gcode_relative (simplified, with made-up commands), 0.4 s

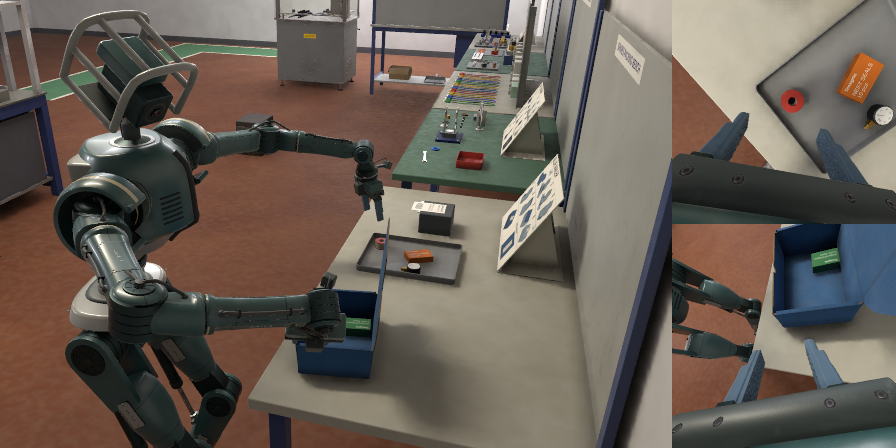R 466 -230 176, -20 63 -75, 98 19 -10, 50. L 545 538 129, 17 9 -98, 51 -86 1, 83. Base. Camera 631 -1226 903, -11 90 -42, 99 12 1

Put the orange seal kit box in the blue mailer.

M100 (base) 33.9 22.8 -5.4
